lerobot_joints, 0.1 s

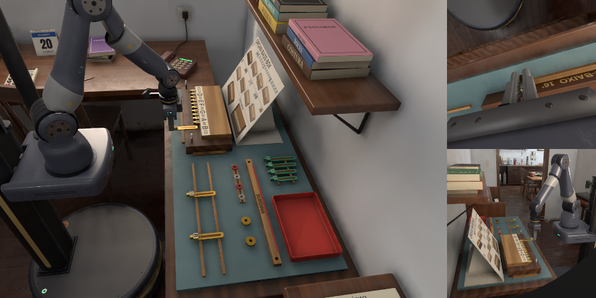R joints -26 34 105 0 41 25, 395 165 69, -1 -1 -100, -1 100 0, 7. Torso joints 475. Base. Camera 444 -788 830, 12 72 -68, 99 -13 4
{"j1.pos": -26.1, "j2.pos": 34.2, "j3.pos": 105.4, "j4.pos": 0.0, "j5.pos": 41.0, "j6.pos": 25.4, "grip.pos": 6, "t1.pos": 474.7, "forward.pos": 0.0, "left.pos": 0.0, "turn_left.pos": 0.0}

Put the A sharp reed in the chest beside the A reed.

{"j1.pos": -25.7, "j2.pos": 34.5, "j3.pos": 104.5, "j4.pos": -0.1, "j5.pos": 41.4, "j6.pos": 25.1, "grip.pos": 0, "t1.pos": 474.7, "forward.pos": 0.1, "left.pos": 0.2, "turn_left.pos": 0.0}
